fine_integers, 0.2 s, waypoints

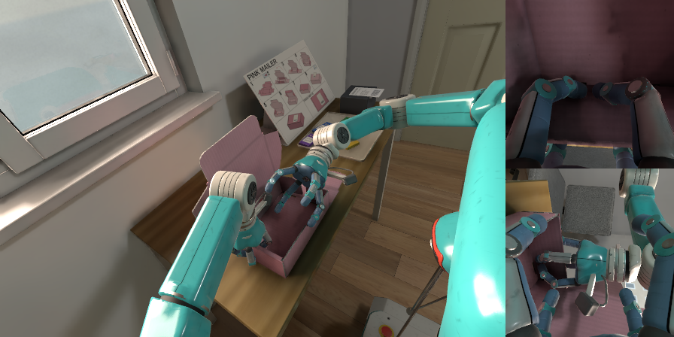R 416 54 878, 1 98 -18, 71 12 70, 104, tips 0 -59 123, 59 0 123, 0 59 123, -60 0 123. L 484 145 767, 6 0 -100, -71 -70 -5, 12, tips 0 13 119, 13 0 119, 0 -13 119, -13 0 119. Base. Camera 205 341 1273, 57 -55 -61, -78 -59 -20
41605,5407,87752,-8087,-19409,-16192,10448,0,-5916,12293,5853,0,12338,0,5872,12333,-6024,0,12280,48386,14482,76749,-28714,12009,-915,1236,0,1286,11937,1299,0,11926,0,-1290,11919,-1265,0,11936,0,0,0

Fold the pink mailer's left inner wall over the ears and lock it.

39212,9321,87941,-8183,-19592,-16001,10471,0,-5966,12271,5927,0,12329,0,5907,12328,-5931,0,12315,48409,14534,76712,-28630,11971,-907,0,0,238,11334,-450,100,10877,0,463,10871,485,100,10888,0,0,0
